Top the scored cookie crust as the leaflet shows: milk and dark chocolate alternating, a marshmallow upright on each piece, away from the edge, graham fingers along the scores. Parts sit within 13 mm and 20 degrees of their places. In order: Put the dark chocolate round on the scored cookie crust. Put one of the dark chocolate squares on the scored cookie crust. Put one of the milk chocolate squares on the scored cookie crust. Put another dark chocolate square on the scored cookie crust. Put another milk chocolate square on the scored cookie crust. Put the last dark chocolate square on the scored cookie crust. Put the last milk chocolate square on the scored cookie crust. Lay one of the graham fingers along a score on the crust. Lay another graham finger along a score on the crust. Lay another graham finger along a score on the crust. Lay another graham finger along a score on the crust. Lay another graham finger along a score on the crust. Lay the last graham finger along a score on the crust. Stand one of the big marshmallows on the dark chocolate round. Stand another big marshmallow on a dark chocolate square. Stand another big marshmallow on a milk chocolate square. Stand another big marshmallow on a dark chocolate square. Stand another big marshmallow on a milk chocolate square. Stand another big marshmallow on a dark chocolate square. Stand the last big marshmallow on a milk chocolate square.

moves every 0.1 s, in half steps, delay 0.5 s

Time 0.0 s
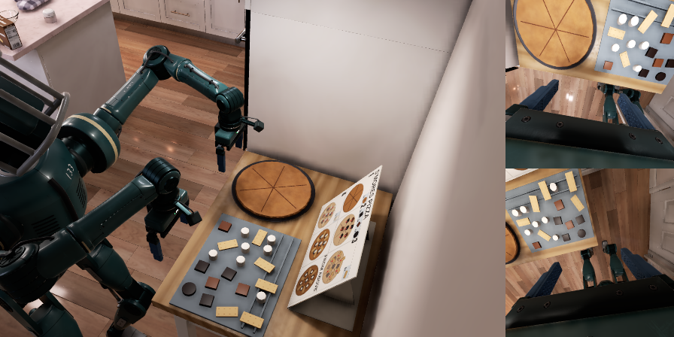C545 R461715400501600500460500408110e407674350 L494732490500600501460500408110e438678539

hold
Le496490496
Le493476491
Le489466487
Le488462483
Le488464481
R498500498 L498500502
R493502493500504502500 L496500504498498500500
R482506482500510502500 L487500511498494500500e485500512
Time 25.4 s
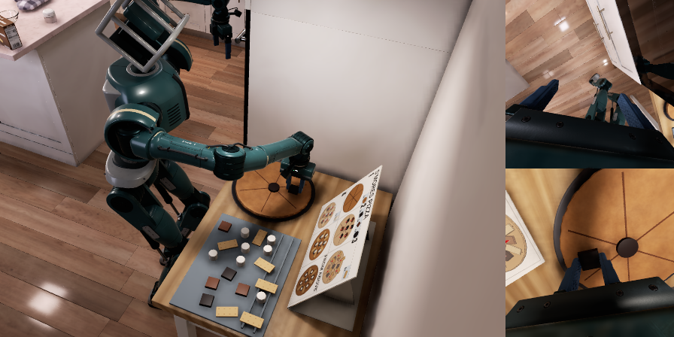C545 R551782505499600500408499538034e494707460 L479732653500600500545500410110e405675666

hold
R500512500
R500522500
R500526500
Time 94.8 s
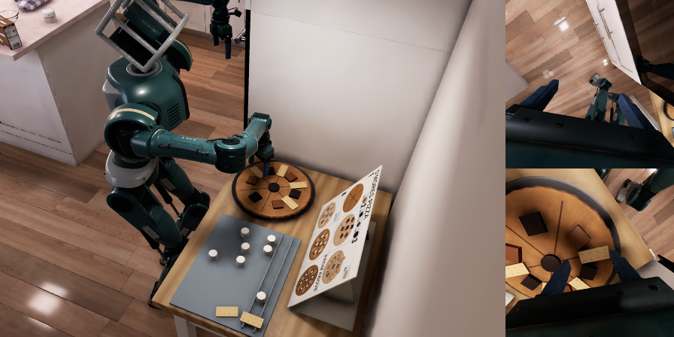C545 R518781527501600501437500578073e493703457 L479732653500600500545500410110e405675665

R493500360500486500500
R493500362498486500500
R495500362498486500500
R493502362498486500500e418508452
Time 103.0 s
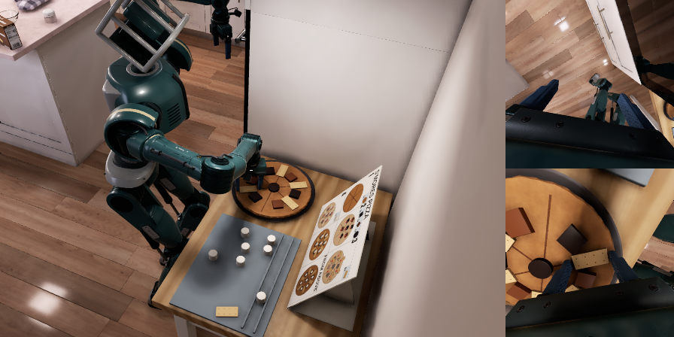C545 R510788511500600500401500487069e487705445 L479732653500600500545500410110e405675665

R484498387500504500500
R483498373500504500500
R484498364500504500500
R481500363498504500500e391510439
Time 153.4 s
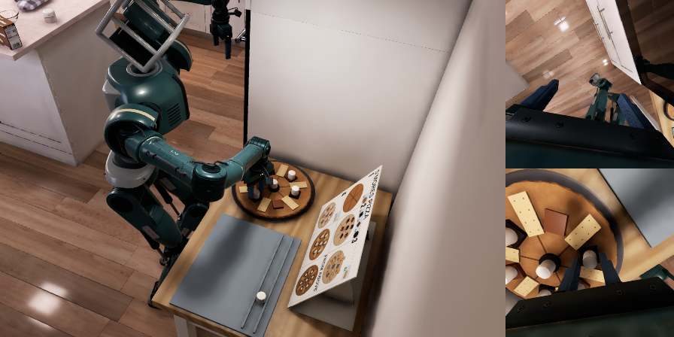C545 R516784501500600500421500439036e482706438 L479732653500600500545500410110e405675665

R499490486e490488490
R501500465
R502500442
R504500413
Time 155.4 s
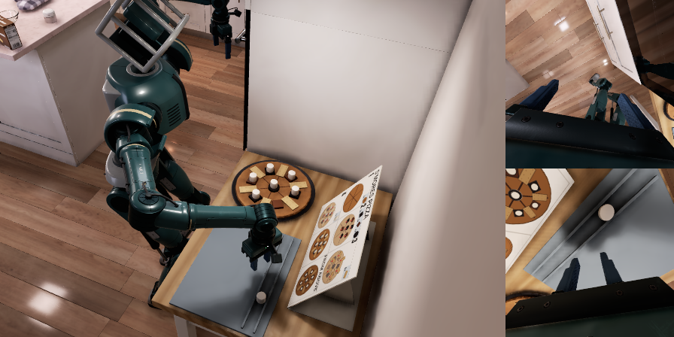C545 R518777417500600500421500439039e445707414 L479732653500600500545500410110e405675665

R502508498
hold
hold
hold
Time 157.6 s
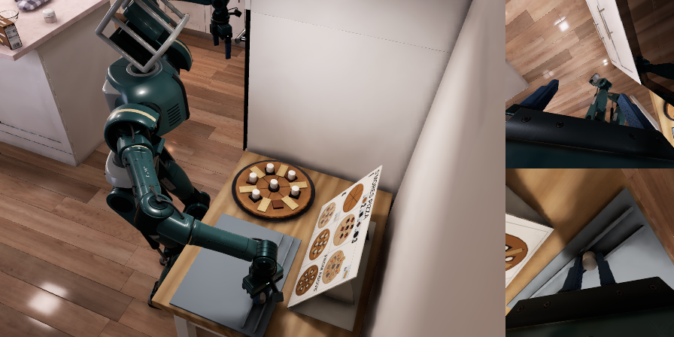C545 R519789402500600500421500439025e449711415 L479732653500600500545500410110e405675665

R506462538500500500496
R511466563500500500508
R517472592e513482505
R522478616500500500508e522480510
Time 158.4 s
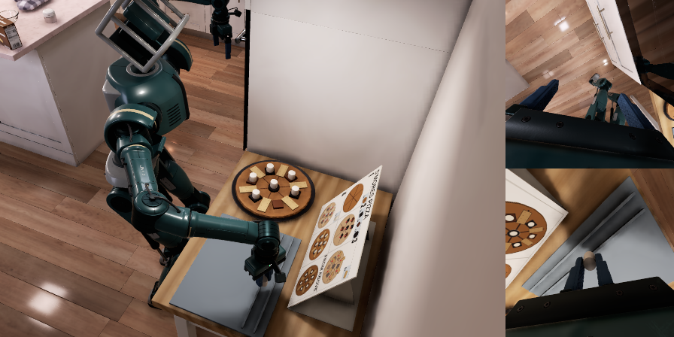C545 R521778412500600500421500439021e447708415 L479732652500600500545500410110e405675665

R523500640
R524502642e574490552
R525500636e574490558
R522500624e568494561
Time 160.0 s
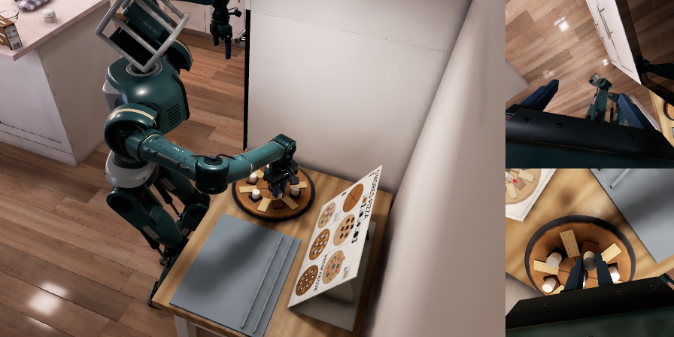C545 R535775493500600500421500439021e484702442 L479732653500600500545500410110e405675665

R500532500
R500524500
R500514500500500498515
hold
hold
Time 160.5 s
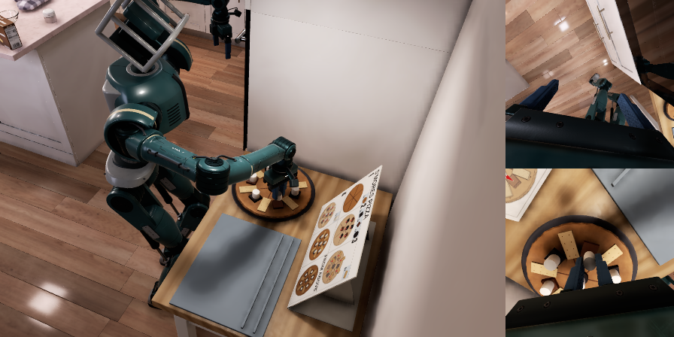C545 R535779493500600500421500439021e484704442 L479732653500600500545500410110e405675665

hold
R500498500
R500488500
R500474500
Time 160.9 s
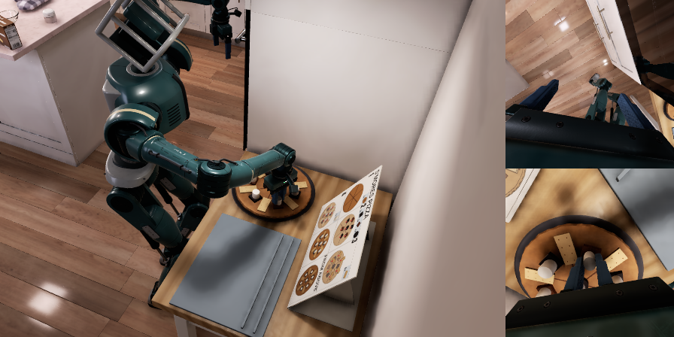C545 R535784493500600500421500439029e485706442 L479732653500600500545500410110e405675665

R500458500
R500448500500500500540
R499442504500500500540
R496438511500500500540
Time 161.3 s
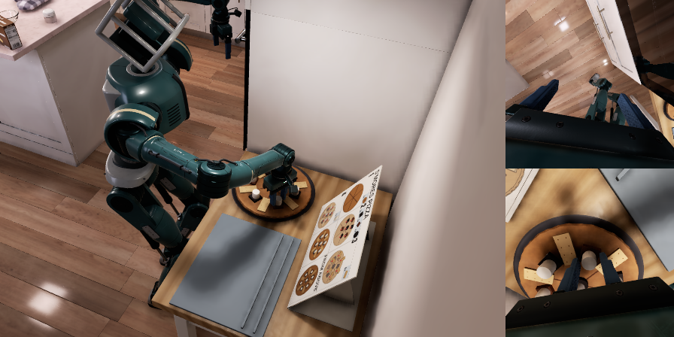C545 R535784493500600500421500439036e484706442 L479732653500600500545500410110e405675665

R490436529500500502540e502464512
R482436549500500502540
R472428571500500500540
R465426585500500500536
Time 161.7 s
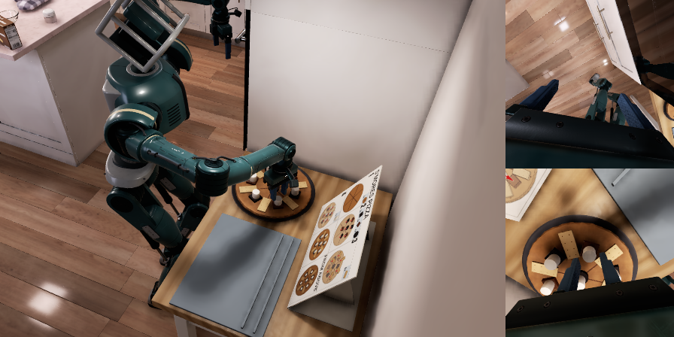C545 R535775493500600500421501439042e483702441 L479732653500600500545500410110e405675665

R461450594
R461482594
R466498579e523486550
R474500561500500500500
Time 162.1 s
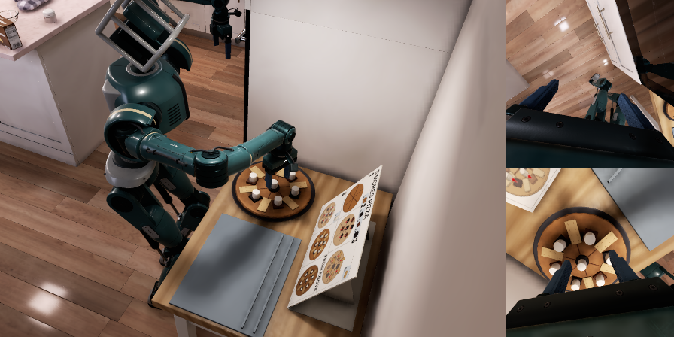C545 R533763499500600501421500439074e484696443 L479732652500600500545500410110e405675665

R484500540
R491498524
R498486509
R500474502
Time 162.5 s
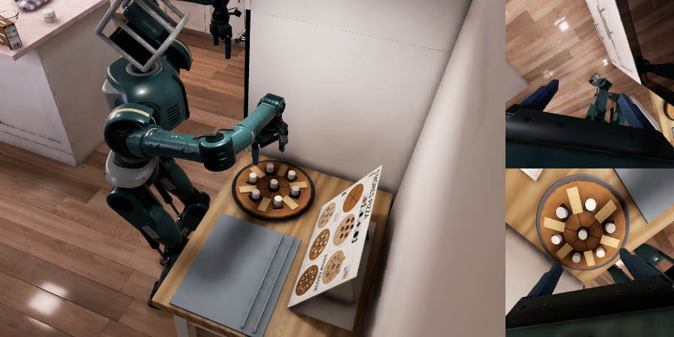C545 R525752518500600500421500439110e488690452 L479732653500600500545500410110e405675666

R500478500
hold
hold
hold
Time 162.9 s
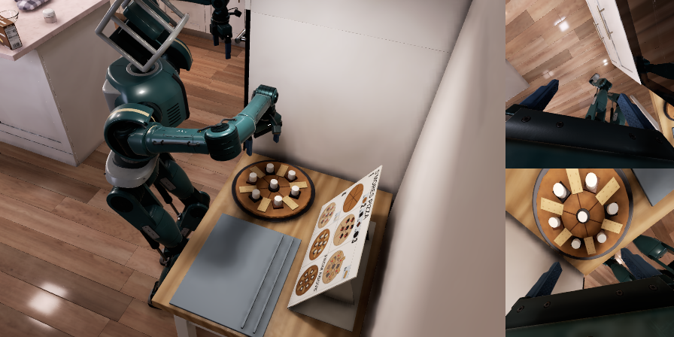C545 R520752527500600500421500439110e490688459 L479732653500600500544500410110e405675665

hold
hold
hold
hold
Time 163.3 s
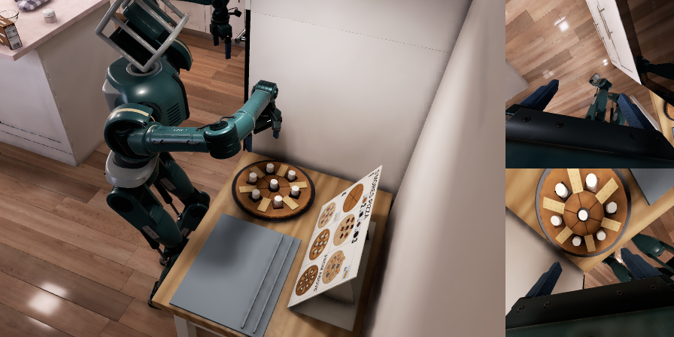C545 R520748528500600500421500439110e490687459 L479732653500600500545500410110e405675666

hold
hold
hold
hold
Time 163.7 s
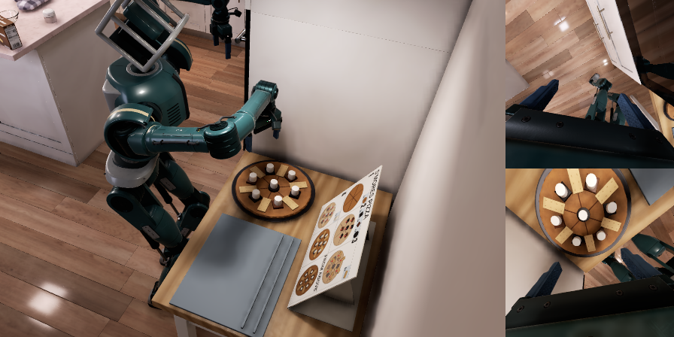C545 R520748528500600500421500439110e490687459 L479732653500600500545500410110e405675665

hold
hold
hold
hold
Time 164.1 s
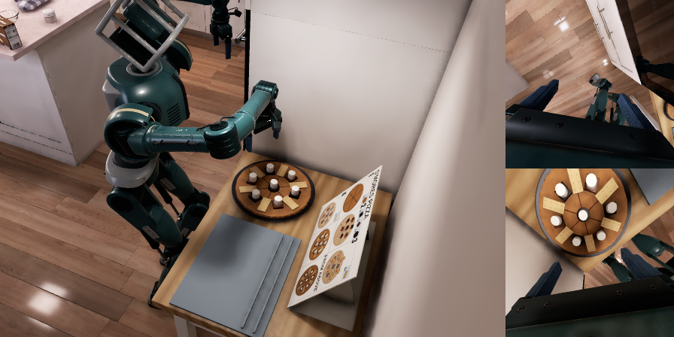C545 R520748528500600500421500439110e490687459 L479732653500600500545500410110e405675665

done
